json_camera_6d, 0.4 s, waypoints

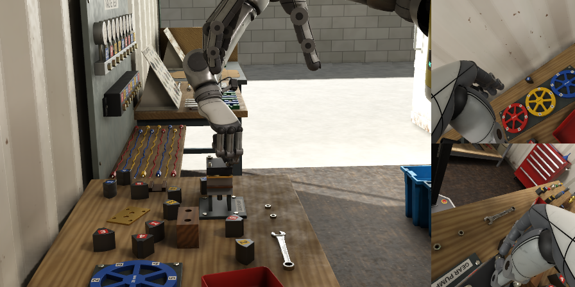R 28 44 1318, 1 97 25, 44 22 -87, 0, tips 18 39 122, 20 62 123, 7 47 76, -11 44 67. L 61 -104 727, 2 97 25, 100 -2 1, 104, tips 9 10 133, 25 -112 135, 6 -113 135, -11 -113 131. Base. Camera 1349, -2 -97 -25
{"right": {"position": [0.028, 0.044, 1.318], "rotation": [0.899, -0.119, 0.422, 0.438, 0.216, -0.872], "gripper": 0.000, "thumb": [0.018, 0.039, 0.122], "index": [0.020, 0.062, 0.123], "middle": [0.007, 0.047, 0.076], "ring": [-0.011, 0.044, 0.067]}, "left": {"position": [0.061, -0.104, 0.727], "rotation": [-0.018, -0.250, 0.968, 1.000, -0.025, 0.012], "gripper": 0.104, "thumb": [0.009, 0.010, 0.133], "index": [0.025, -0.112, 0.135], "middle": [0.006, -0.113, 0.135], "ring": [-0.011, -0.113, 0.131]}, "base": [0.000, 0.000, 0.000]}

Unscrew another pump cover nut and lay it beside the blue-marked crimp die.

{"right": {"position": [0.030, 0.046, 1.317], "rotation": [0.185, -0.258, 0.948, 0.983, 0.032, -0.183], "gripper": 0.000, "thumb": [0.019, 0.045, 0.121], "index": [0.020, 0.059, 0.122], "middle": [0.007, 0.047, 0.076], "ring": [-0.011, 0.044, 0.067]}, "left": {"position": [0.061, -0.104, 0.726], "rotation": [-0.018, -0.250, 0.968, 1.000, -0.025, 0.012], "gripper": 0.104, "thumb": [0.009, 0.010, 0.133], "index": [0.025, -0.112, 0.135], "middle": [0.006, -0.113, 0.135], "ring": [-0.011, -0.113, 0.131]}, "base": [0.000, 0.000, 0.000]}
